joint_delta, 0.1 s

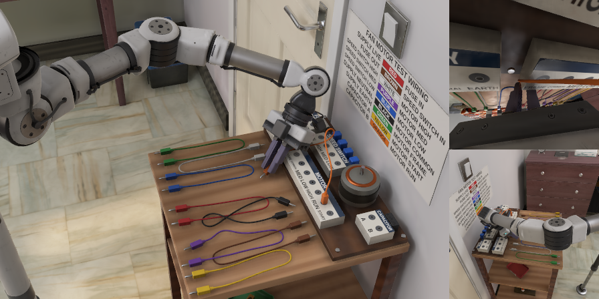R joints -18 89 102 67 56 99 124, 721 -183 841, -59 -8 -80, 13 -99 0, 11. Torso joints 623. Base. Camera 80 -944 1802, 41 61 -68, 83 -56 -1

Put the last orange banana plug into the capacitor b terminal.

R499504497502497503498490
